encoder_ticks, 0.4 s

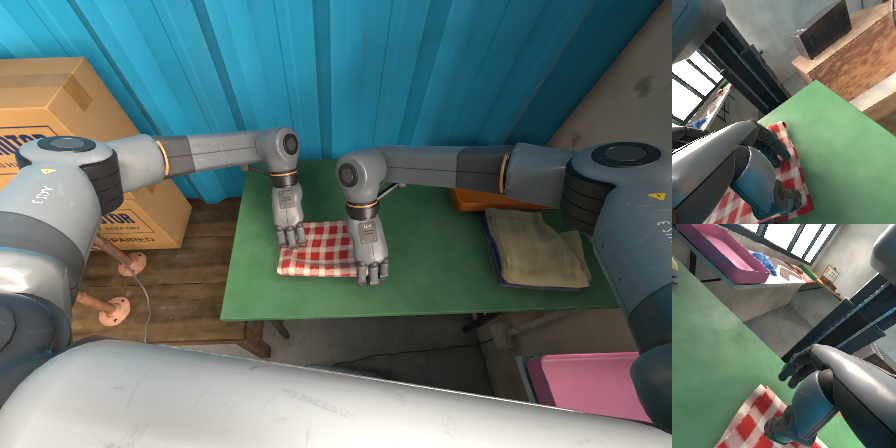R joints 73 30 -95 77 -73 89 40, 393 -30 52, 4 1 -100, -95 -31 -4, 53, tips 17 12 124, 27 82 125, 6 82 125, -16 82 121. L joints 59 48 -84 66 -68 87 41, 458 179 20, -1 -1 -100, 95 30 -1, 41, tips 17 -18 123, 26 -75 124, 6 -75 124, -15 -76 121. Torso joints 699. Base. Head 8 58. Camera 117 10 640, 53 7 -85, 14 -99 0
2883,2386,972,2921,1222,3062,2499,53,17,12,124,27,82,125,6,82,125,-16,82,121,2716,2595,1089,2802,1278,3042,2509,41,17,-18,123,26,-75,124,6,-75,124,-15,-76,121,699,0,0,2048,2140,2708

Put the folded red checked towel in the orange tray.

2878,2391,969,2942,1220,3059,2509,54,17,11,124,27,82,125,6,82,125,-16,82,121,2715,2593,1088,2798,1278,3042,2507,40,17,-19,123,26,-75,124,6,-76,124,-15,-76,122,699,0,0,2048,2139,2707
